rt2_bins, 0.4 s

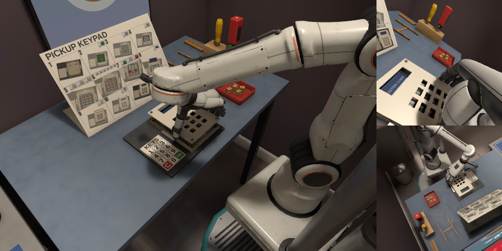R 412 133 926, 8 -3 -100, 18 -98 4, 136, tips 21 -25 170, 29 139 178, 6 140 178, -18 140 173, -39 136 151. Base. Camera -52 531 1542, 54 -43 -73, -61 -79 1

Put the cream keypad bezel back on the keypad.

0 128 128 121 128 128 128 16 128 128 128 128 128 128 128 128 128 128 128 128 128 128 128 128 128 128
